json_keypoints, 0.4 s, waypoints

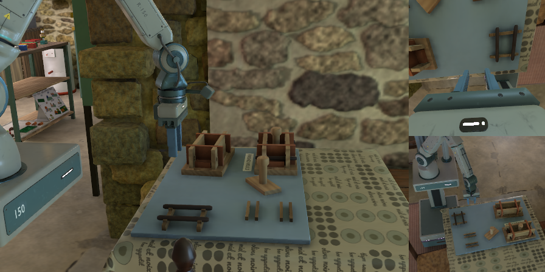R 385 294 881, 0 0 -100, 0 -100 0, 36. Camera 651 -784 1249, -17 94 -29, 99 17 -3
{"arm": {"points": [385.2, 294.0, 1001.0, 385.5, 322.5, 881.1, 385.2, 266.3, 880.9]}}

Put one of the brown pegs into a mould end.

{"arm": {"points": [373.0, 191.7, 993.7, 373.4, 220.0, 873.7, 374.1, 163.7, 873.6]}}
